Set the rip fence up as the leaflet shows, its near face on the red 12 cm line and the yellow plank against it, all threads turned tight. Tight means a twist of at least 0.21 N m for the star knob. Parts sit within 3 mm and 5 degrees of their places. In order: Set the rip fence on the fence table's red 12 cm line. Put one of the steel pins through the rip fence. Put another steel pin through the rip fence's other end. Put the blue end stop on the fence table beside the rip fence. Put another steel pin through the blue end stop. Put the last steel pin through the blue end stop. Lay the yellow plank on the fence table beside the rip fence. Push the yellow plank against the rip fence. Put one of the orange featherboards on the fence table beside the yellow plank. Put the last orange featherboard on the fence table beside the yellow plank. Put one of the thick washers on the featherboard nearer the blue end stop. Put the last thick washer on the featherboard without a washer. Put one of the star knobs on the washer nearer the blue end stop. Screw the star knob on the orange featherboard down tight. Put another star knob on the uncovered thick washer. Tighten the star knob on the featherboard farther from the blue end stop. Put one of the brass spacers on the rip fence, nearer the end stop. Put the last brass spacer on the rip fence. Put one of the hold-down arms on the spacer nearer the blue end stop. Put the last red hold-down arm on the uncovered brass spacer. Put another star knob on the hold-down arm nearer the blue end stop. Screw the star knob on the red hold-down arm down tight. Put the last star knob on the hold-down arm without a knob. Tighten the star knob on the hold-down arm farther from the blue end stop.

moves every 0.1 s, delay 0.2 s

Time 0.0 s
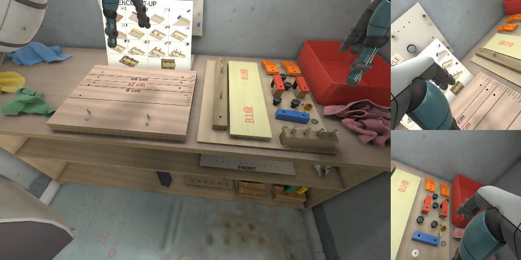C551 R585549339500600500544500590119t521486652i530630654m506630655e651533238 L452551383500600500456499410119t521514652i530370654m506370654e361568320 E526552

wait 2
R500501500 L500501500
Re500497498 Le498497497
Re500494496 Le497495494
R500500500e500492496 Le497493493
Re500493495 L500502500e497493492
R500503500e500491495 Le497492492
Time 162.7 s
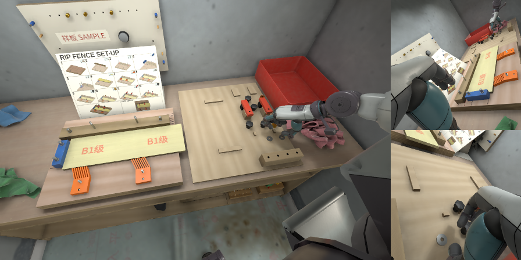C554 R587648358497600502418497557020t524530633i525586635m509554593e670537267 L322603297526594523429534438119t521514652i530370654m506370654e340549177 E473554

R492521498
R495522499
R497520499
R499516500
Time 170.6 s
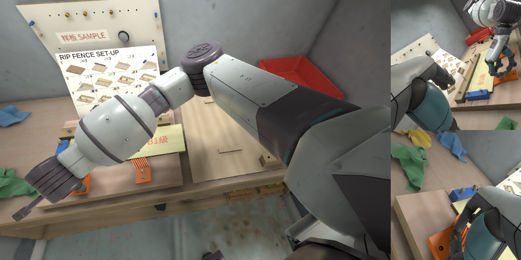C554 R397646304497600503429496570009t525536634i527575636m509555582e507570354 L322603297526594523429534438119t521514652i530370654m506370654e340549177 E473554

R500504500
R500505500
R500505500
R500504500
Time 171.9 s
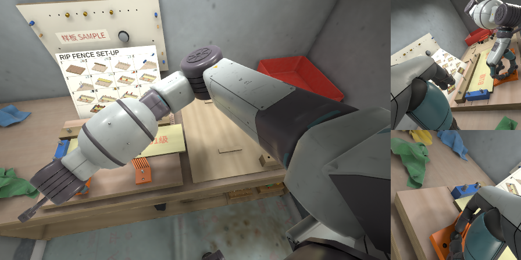C554 R397650304497600503429496570009t525536634i526575636m509556580e507572354 L322603297526594523429534438119t521514652i530370654m506370654e340549177 E473554

Rt500501500i500499500m500500501
Rt500499500i500501500
hold
Rt500498500i500502500
Rt500498500
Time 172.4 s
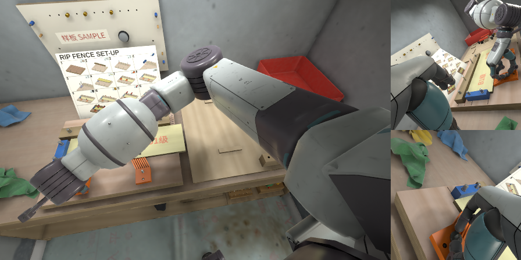C554 R397650304497600503429496570010t525535634i526575636m509555581e507572354 L322603297526594523429534438119t521514652i530370654m506370654e340549177 E473554

Rt500495500i499505500
Rt500492500i499511499m500499505
Ri499509499m500500507
Rt499495500i499504500m500500507
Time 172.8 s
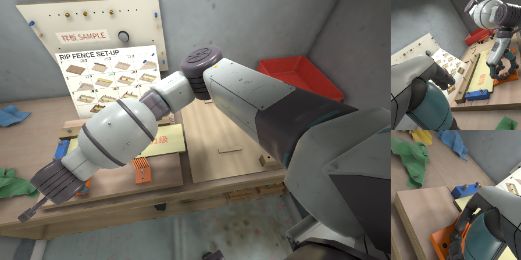C554 R397650304497600503429496570016t525531634i526579636m509555581e507572354 L322603297526594523429534438119t521514652i530370654m506370654e340549177 E473554

R500497500m500500506
R500488500t500499500m500499505
R503482501500499500500t500503500i500501500
R510482504500497500500t500501499i500500499
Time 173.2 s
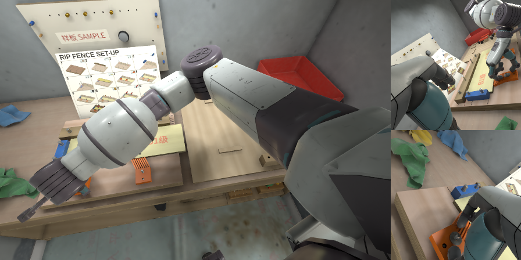C554 R397650303498600503429496570025t524525633i525586636m509555589e507572354 L322603297526594523429534438119t521514652i530370654m506370654e340549177 E473554

R523485507500493500500t500503499i500497498m500500498e526484514
R541488513500489500500t500502500i500501500m500500501e548480521
R556491517499485500500t500501500i500499500m500500501e566478523
R563494519499483500500t500501501i500502501e578478521
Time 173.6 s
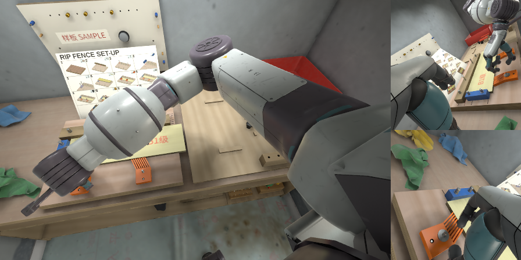C554 R402643305497600504426496567022t524527633i525585635m509554592e513567358 L322603297526594523430534438119t521514652i530370654m506370654e341549177 E473554

R565495519499482500500t500501500e583477515
R565496518499482500500e586475508
R565498518499482499500e587473501
R565499519499482499500e585471494
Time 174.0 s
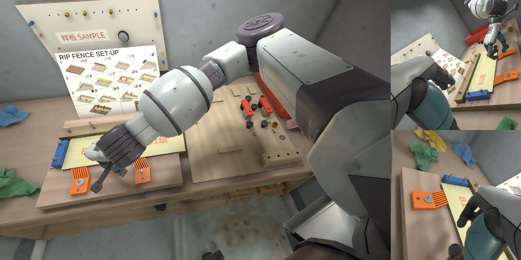C554 R431639313496600503410495544021t524529633i525586635m509554593e544558366 L322603297526594523430534438119t521514652i530370654m506370654e340549176 E473554

R565499520499482499500e583468488
R565500520499482499500e578465482
R563499518499483499500e569462478
R557500517499484499500e556461478
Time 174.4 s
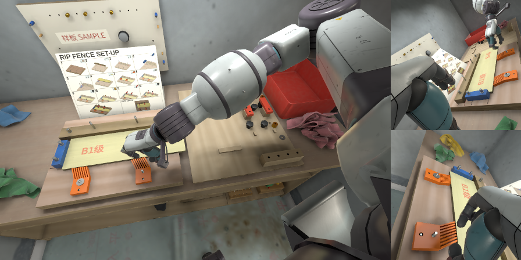C554 R455639320496600502403495522021t524530633i525587635m509554593e580546364 L322603297526594523430534438119t521514652i530370654m506370654e340549177 E473554

R552501515498485499500e546467478
R545501514499487499500e539475479
R539501513499489499500e531481481
R537501512499490498500e526484482
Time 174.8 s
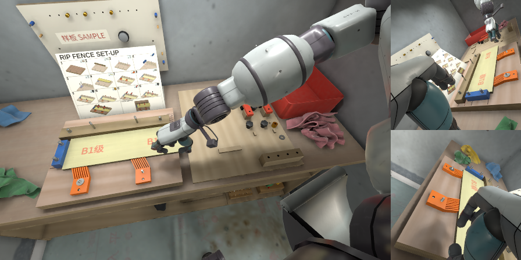C554 R480638327495600500400495498021t524529633i525587635m509554593e606532354 L322603297526594523430534438119t521514652i530370654m506370654e340549177 E473554

R536501512499490498500e525487482
R535502511500491499500e529498479
R534502511500491499500e534515475
R534502510499490499500e537524472
